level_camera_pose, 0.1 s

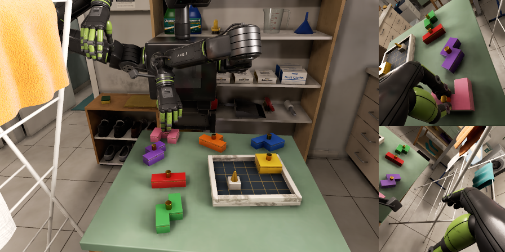R -279 165 838, 0 100 0, -10 0 -100, 96, tips 15 -12 123, 21 106 124, 4 106 125, -13 107 122, -28 104 102. L -89 405 757, -2 100 2, -24 -2 97, 8, tips 15 -31 124, 24 -52 126, 7 -54 125, -10 -40 63, -21 -39 57. Base. Camera 446, -1 47 88, 100 2 0
R430541460500600500490500400096t500500500i500500500m500500500r500500500l500500500 L478601439498600502476498597008t500500500i500500500m500500500r500500500l500500500 B500500500

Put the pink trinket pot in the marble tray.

L478600439498600502476498597000t500495499i499503499m499502499r500500498l501499498
